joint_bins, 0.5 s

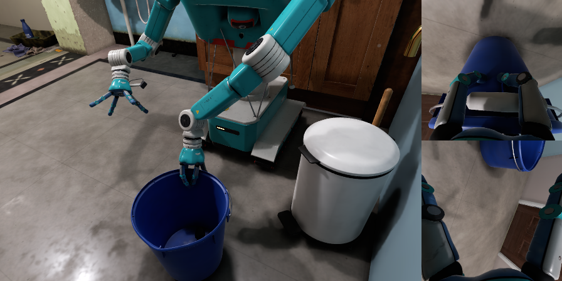R joints 19 37 -1 118 42 -59 37, 529 -288 352, 61 36 -70, 79 -36 50, 126, tips 0 -105 99, 104 0 101, 0 104 100, -104 0 101. L joints 98 13 -113 61 52 -55 71, 598 55 211, 45 15 -88, -81 48 -33, 16, tips 0 22 121, 19 0 121, 0 -7 124, 2 0 123. Torso joints 9. Camera 1060 454 871, -65 -43 -62, -51 86 -7

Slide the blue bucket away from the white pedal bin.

128 128 128 128 128 128 128 255 128 128 128 128 128 128 128 128 128 128 128 128 127 137 129 136 125 126 134 2 128 128 128 128 126 128 128 128 128 128 127 128 128
